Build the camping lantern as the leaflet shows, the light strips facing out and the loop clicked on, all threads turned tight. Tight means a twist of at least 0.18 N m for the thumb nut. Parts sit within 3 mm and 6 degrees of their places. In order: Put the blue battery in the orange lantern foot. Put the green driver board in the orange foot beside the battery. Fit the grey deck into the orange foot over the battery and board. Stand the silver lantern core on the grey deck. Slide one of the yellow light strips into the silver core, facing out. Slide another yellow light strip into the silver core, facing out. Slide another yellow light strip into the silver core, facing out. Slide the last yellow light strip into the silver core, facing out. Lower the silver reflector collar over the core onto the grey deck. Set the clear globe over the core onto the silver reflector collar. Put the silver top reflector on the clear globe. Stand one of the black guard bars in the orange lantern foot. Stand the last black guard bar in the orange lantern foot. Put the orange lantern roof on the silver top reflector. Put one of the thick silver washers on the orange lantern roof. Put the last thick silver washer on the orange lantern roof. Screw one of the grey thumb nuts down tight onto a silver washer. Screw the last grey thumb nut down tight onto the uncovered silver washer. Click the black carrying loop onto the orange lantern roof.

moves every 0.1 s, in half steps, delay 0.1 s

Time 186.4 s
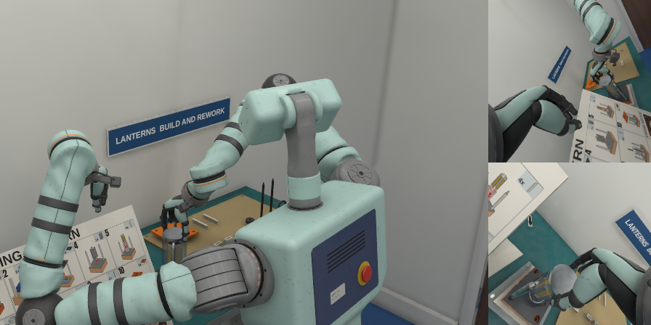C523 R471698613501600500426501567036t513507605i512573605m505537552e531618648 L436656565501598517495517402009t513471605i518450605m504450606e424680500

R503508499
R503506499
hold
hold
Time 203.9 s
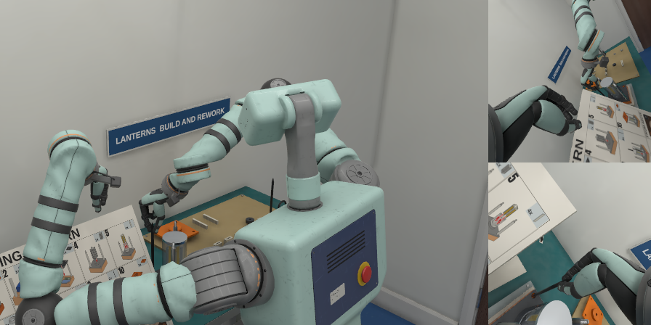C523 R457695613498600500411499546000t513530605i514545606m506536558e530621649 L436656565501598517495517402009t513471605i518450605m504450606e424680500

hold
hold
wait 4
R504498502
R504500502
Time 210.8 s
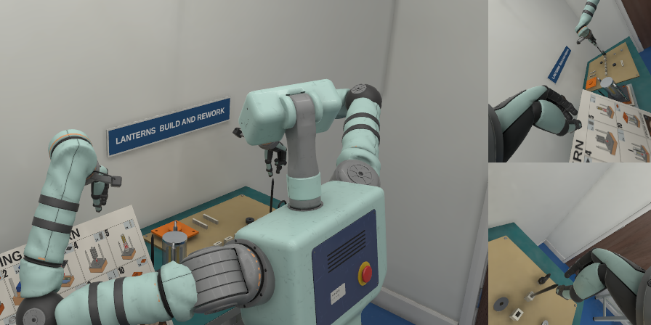C523 R534695706500600501568500573010t513523605i513555606m506536562e585626663 L436656565501599517495517402009t513471605i518450605m504450606e424680500

hold
hold
R500496496
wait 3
R501514498498500499500
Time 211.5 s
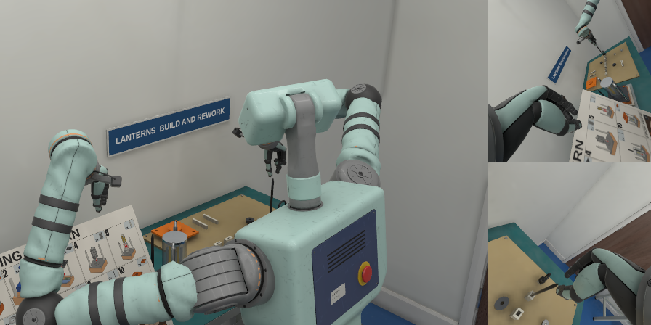C523 R534695706500600501568500573010t513523605i513555606m506536562e585626663 L436656565501599517495517402009t513471605i518450605m504450606e424680500

R499532497
R499534497
R501528498
R503520499
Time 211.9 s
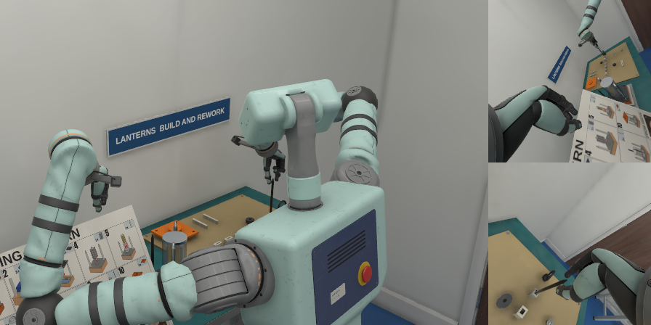C523 R533702706500600500568500573010t513523605i513555606m506536562e582629665 L436656565501599517495517402009t513471605i518450605m504450606e424680500

R503510497
R502502496
hold
hold
hold
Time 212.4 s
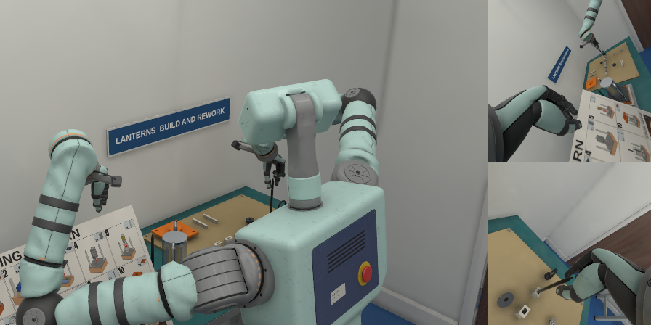C523 R534704706500600500568500573010t513523605i513555606m506536562e582629665 L436656565501599517495517402009t513471605i518450605m504450606e424680500

hold
Rt500506500i501493500
hold
Rt500506500i501492500
Rt500505500i501492499
Rt500505500
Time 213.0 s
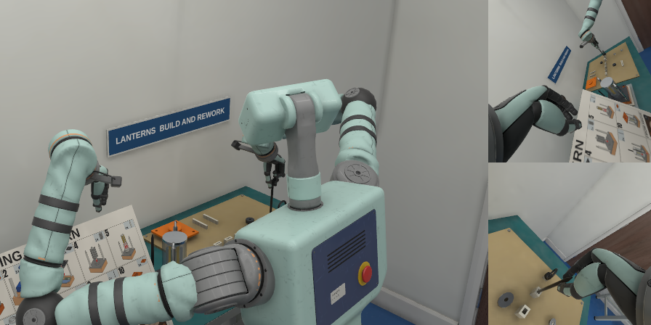C523 R534704706500600500568500573000t513529605i514548606m506536562e582629665 L436656565501599517495517402009t513471605i518450605m504450606e424680500

Rt500502499i500496499
Rt501505498i501494498m500500499
Rm500500498
Rt501507498i501493498m500500497
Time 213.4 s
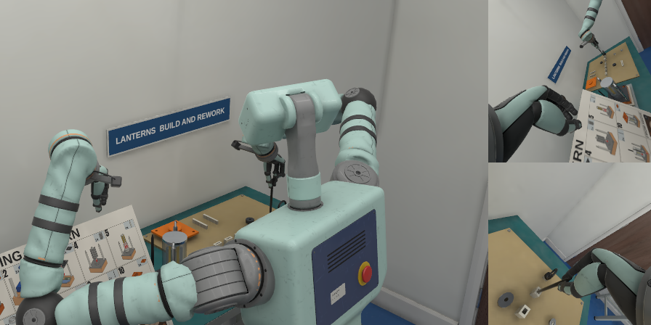C523 R534704706500600500568500573000t513530605i514545606m506536562e582629665 L436656565501599517495517402009t513471605i518450605m504450606e424680500

Rt500506498i501494498
hold
Rm500501498
hold
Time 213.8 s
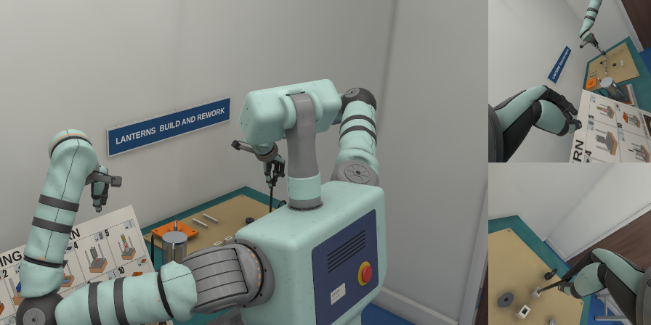C523 R534704706500600500568500573000t512530604i514545606m506536559e582629665 L436656565501599517495517402009t513471605i518450605m504450606e424680500

R501488498
R501474498
R501462498
R503458497
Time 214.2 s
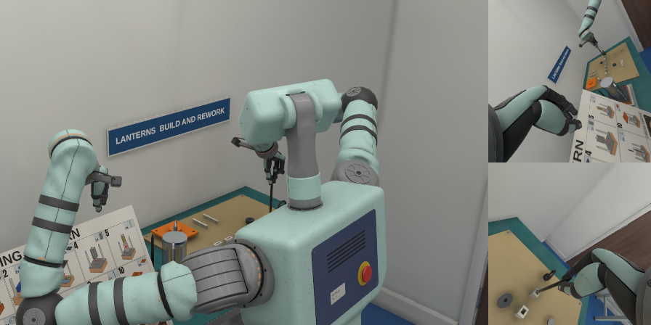C523 R534700706500600500568500573000t512530604i514545606m506537557e583628664 L436656565501599517495517402009t513471605i518450605m504450606e424680500

R498458490500496500500
R489460476500490500500
R476466455500484500500
R464472432500476500500
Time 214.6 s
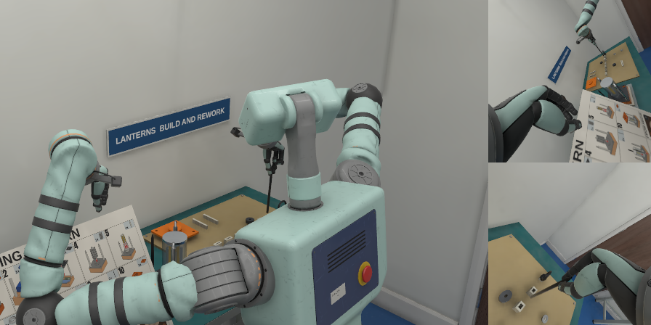C523 R531692701500600500562500578000t512530604i514545606m506537557e585625663 L436656565501599517495517402009t513471605i518450605m504450606e424680500

R458478416501470498500
R454482410501470498500
R452484409500470500500
R453488408500470500500
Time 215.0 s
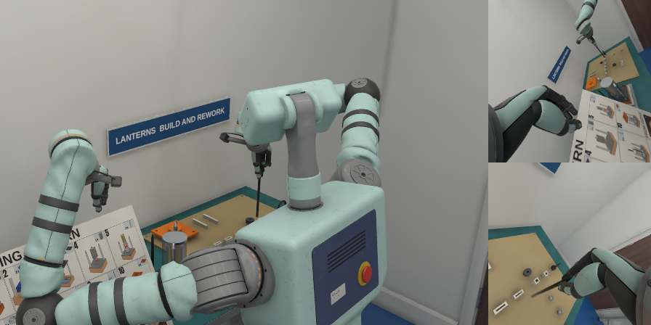C523 R522689684501600501546499589000t512530604i514545606m506537557e583622662 L436656565501599517495517402009t513471605i518450605m504450606e424680500

R453490408500472500500
R453492408500472500500t502506499
R452494409500472500500
R452496409500472500500
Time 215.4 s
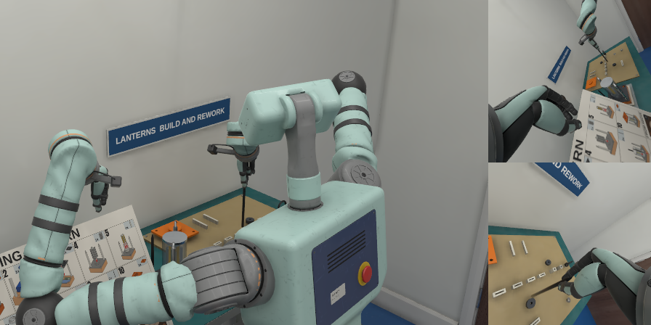C523 R510687662501600503522497597000t513530605i514545606m506537557e570616660 L436656565501599517495517402009t513471605i518450605m504450606e424680500

R453496408498474499500
R453496408497474501500
R453498408499472502500
R453500408500470500500
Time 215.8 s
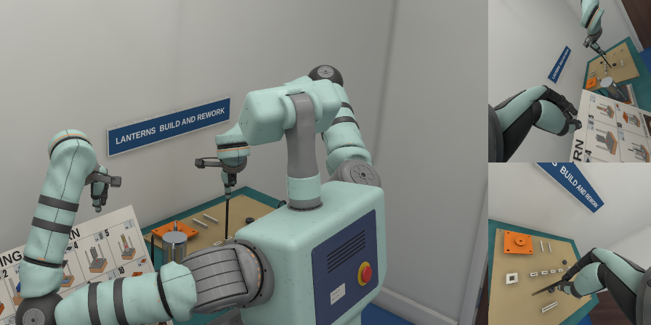C523 R499687642500600504502496600000t513530605i514545606m506537557e554613656 L436656565501599517495517402009t513471605i518450605m504450606e424680500

R451502407500470500500
R450504409499470502500
R454508415499472502500
R462512422497472501500
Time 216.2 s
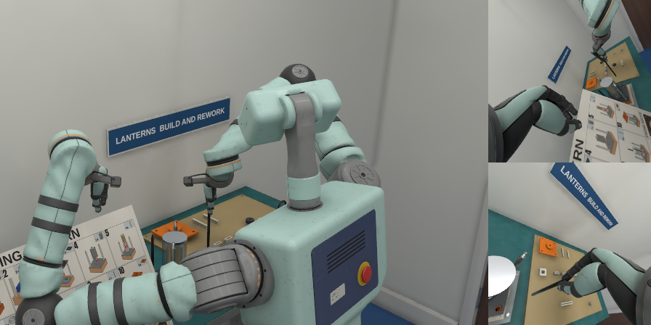C523 R488688623500600505480495598000t513530605i514545606m506537557e537612647 L436656565501599517495517402009t513471605i518450605m504450606e424680500

R472514440497478501500
R485518465
R496518485
R500512496
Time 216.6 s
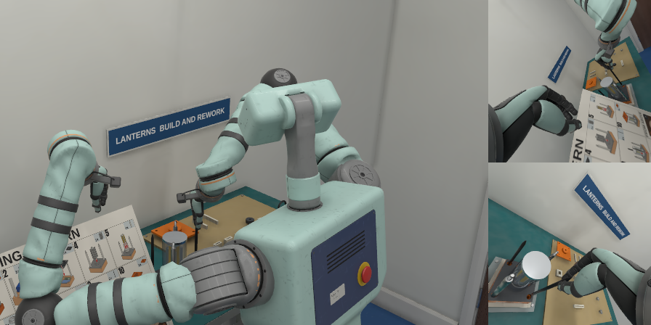C523 R484692614499600504471496595000t513530605i514545606m506537557e529614643 L436656565501598517495517402009t513471605i518450605m504450606e424680500

R502506501
hold
hold
hold
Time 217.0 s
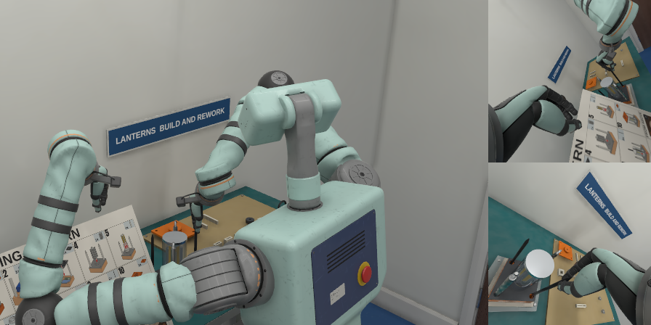C523 R484693614499600504471496595000t513530605i514545606m506537557e528615643 L436656565501598517495517402009t513471605i518450605m504450606e424680500

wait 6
R504498502
hold
hold
hold
R503498503498498499500
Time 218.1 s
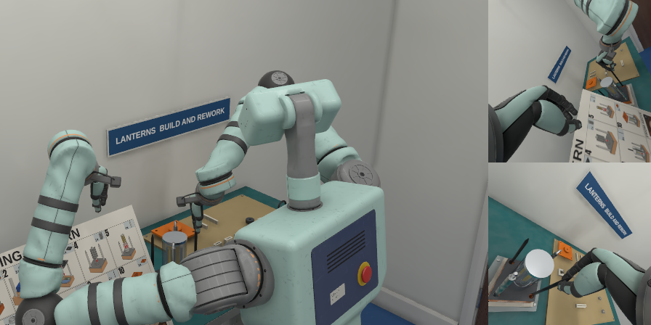C523 R484693614499600504471496595000t513530605i514545606m506537557e528615643 L436656565501598517495517402009t513471605i518450605m504450606e424680500

R504500506494498499500
R505502504
R504504502
hold
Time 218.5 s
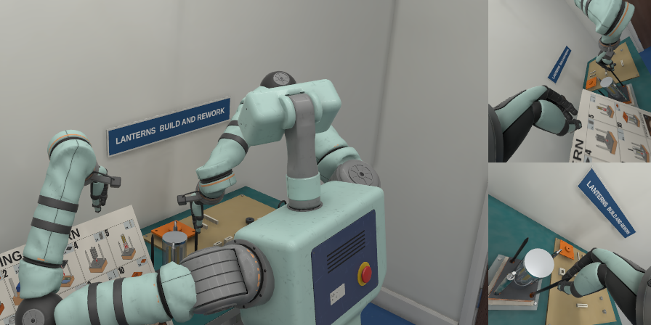C523 R484694615499600501470499595000t513530605i514545606m506537557e530616645 L436656565501599517495517402009t513471605i518450605m504450606e424680500

hold
Rt500507498i501495499
hold
hold
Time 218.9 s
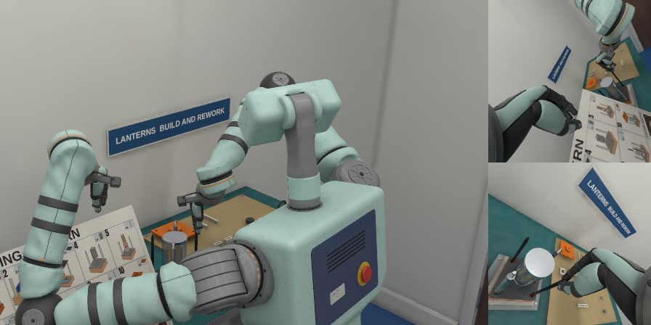C523 R484694615499600501470499595000t513531605i514546606m506537557e529616645 L436656565501598517495517402009t513471605i518450605m504450606e424680500

hold
hold
R503496499503502499500
R502496496504502500500
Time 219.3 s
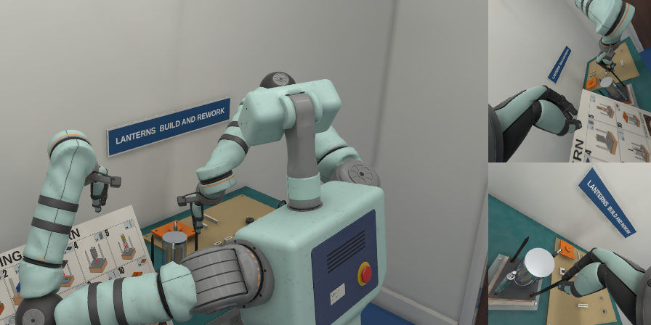C523 R484694615499600501470499595000t513531605i514546606m506537557e529616645 L436656565501598517495517402009t513471605i518450605m504450606e424680500

R502496496504500500500
R502496496504500500500
hold
hold
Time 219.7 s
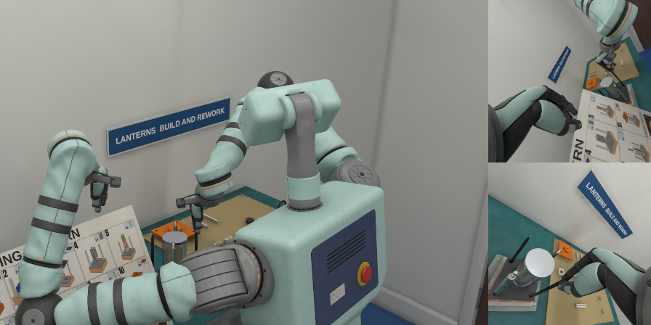C523 R484694614500600505471495595000t513531605i514546606m506537557e528615643 L436656565501598517495517402009t513471605i518450605m504450606e424680500

hold
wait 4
R501500503
R500500504
hold
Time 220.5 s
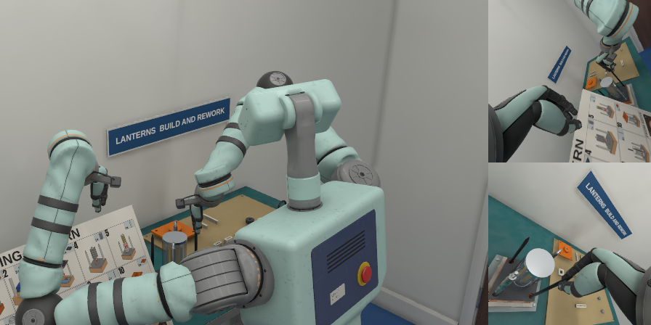C523 R484694615500600505471495595000t513531605i514546606m506537557e528615643 L436656565501598517495517402009t513471605i518450605m504450606e424680500

hold
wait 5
R504500502
R504502502
R502504501
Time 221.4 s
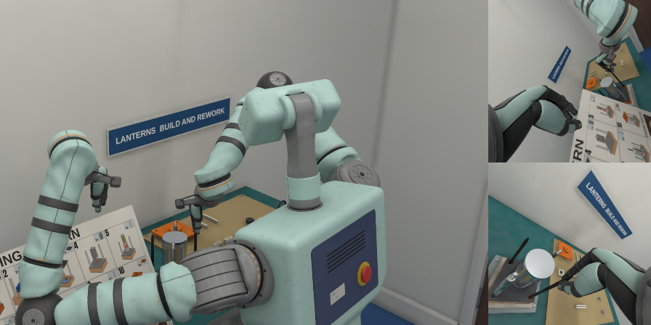C523 R484695615500600505471496595000t513531605i514546606m506537557e527615643 L436656565501598517495517402009t513471605i518450605m504450606e424680500

R502504501
hold
R503498499
Rt502506498i500493498
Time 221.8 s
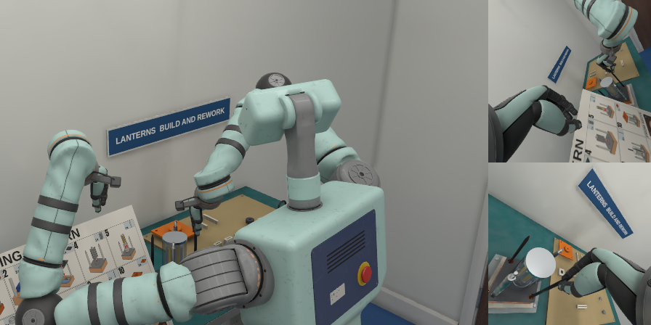C523 R483696615500600505471496595000t513531605i514546606m506537557e527616643 L436656565501598517495517402009t513471605i518450605m504450606e424680500

hold
hold
hold
hold
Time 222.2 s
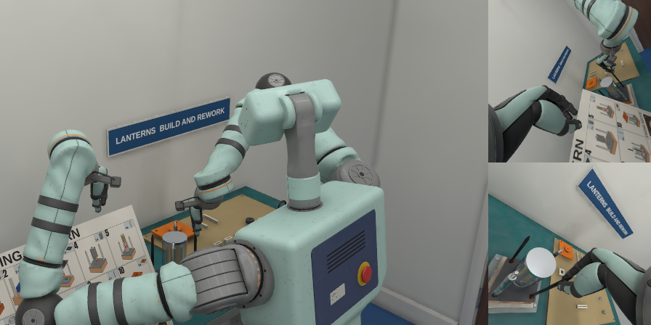C523 R483696615500600505471496595000t514530605i514545606m506537557e527616643 L436656565501598517495517402009t513471605i518450605m504450606e424680500

hold
R504498502
R504502502
R503504499
R503502499
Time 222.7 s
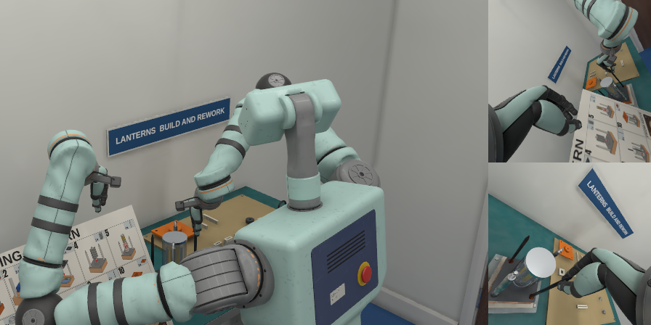C523 R483696615500600505471495595000t514530605i514545606m506537557e527616643 L436656565501598517495517402009t513471605i518450605m504450606e424680500

R502502501
hold
hold
Rt500506498i501495498
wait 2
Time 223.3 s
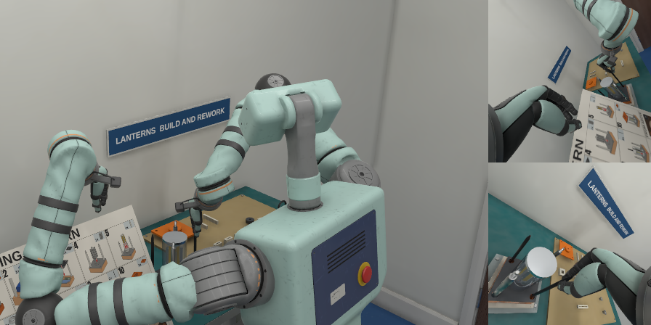C523 R483697615500600505471495595000t513529605i514544606m506537557e527617643 L436656565501598517495517402009t513471605i518450605m504450606e424680500

hold
hold
R504498502
R504494502
R504492500
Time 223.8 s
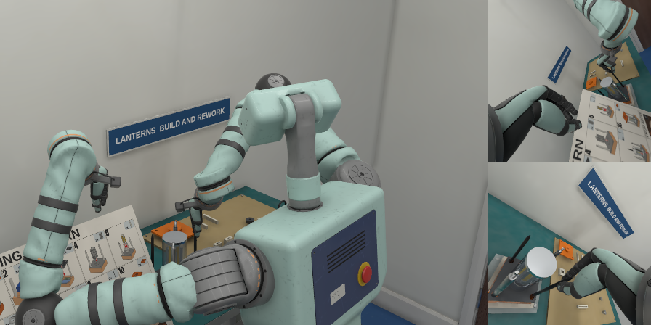C523 R483696615500600505471496595000t513529605i514543605m506537557e527616643 L436657565501598517495517402009t513471605i518450605m504450606e424680500

R503492499
hold
hold
hold
hold
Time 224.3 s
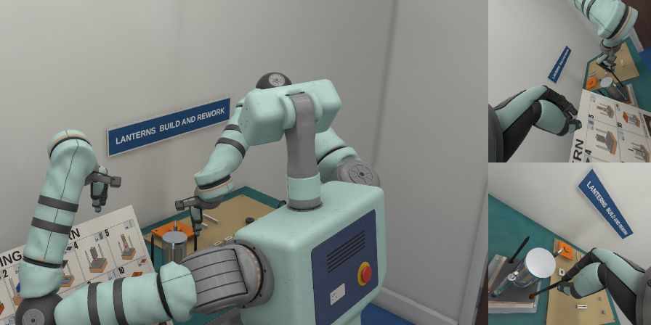C523 R483696615500600505471496595000t513529605i514543605m506537557e527616643 L436656565501598517495517402009t513471605i518450605m504450606e424680500

hold
hold
hold
R506496501497500501500
R506498501495500502500
